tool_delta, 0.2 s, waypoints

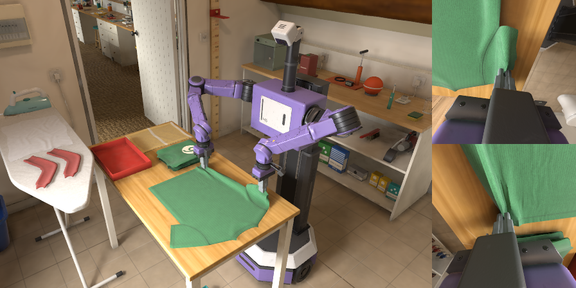R -58 936 1391, 3 100 2, -80 4 -60, 3. L 209 906 1160, 3 100 2, 80 -4 60, 4. Base. Camera 1763, 0 50 86, 100 0 0

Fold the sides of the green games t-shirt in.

R500508491503500500497 L499477473496501500497
